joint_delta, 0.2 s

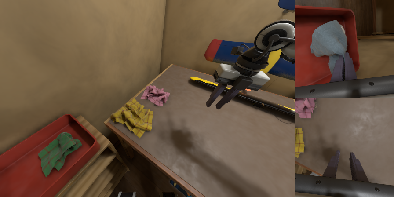R joints 106 62 -94 108 -77 93 62, 434 -284 980, 2 8 -100, -26 -96 -8, 30. L joints 46 120 -66 130 84 -99 -110, 103 564 922, -48 33 -81, -66 46 59, 3. Torso joints 328. Base. Head 0 45. Camera 151 0 1300, 71 0 -71, 0 -100 0

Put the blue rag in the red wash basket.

R499500500500500499500500 L486474483494481517523497 B500500500 E501500
